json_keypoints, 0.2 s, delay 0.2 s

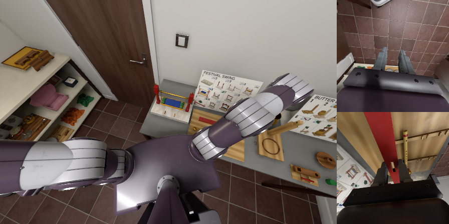R 207 -441 103, 17 29 -94, -86 52 0, 29. L 75 464 281, 0 1 -100, -82 57 1, 33. Base. Camera 2 -14 858, 45 -10 -89, -21 -98 0
{"right": {"points": [186.1, -475.0, 215.8, 228.1, -453.5, 102.7, 185.9, -428.1, 102.6]}, "left": {"points": [75.6, 463.1, 400.7, 53.7, 479.3, 280.9, 96.9, 449.4, 280.5]}, "base": [0.0, 0.0, 0.000]}

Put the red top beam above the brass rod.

{"right": {"points": [212.4, -403.4, 284.9, 241.8, -372.4, 172.3, 224.6, -362.3, 172.4]}, "left": {"points": [75.5, 463.9, 400.4, 53.7, 480.0, 280.6, 97.0, 450.0, 280.2]}}
